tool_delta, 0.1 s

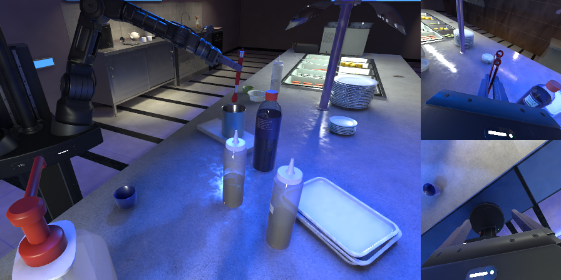R -603 300 522, 1 100 0, -75 0 -66, 110. L 116 238 1053, 88 46 7, 8 0 -100, 12. Camera 577, 0 49 87, 100 0 0

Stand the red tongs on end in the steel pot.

R500500500 L496500504500500500489
